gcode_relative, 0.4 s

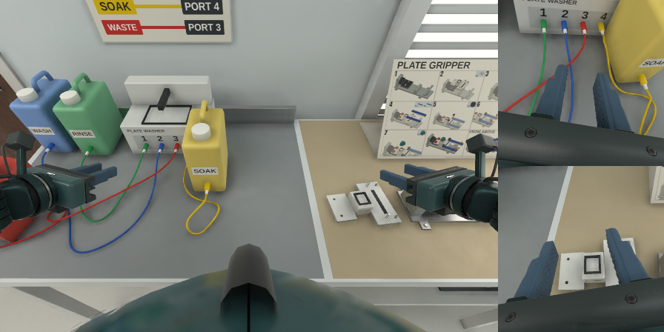R 442 -319 188, 81 24 -53, 28 -96 -1, 52. L 445 309 193, 81 -25 -52, -29 -96 2, 29. Base. Head 0 48. Camera 108 0 581, 67 0 -74, 0 -100 0

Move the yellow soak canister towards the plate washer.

M2
